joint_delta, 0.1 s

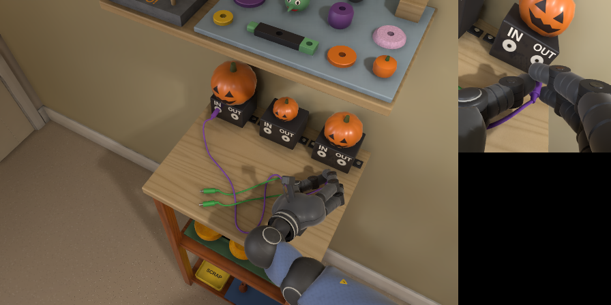R joints 71 38 -102 107 24 -86 143, 926 -173 65, 88 -31 -36, -11 -88 47, 0, tips 0 -10 176, 15 3 177, -15 16 180. Torso joints 652. Base. Camera 415 -138 864, 53 21 -82, 32 -95 -3

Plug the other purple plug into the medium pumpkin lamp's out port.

R494502497495503513499500t500505498i500499500m500491497 B500500500
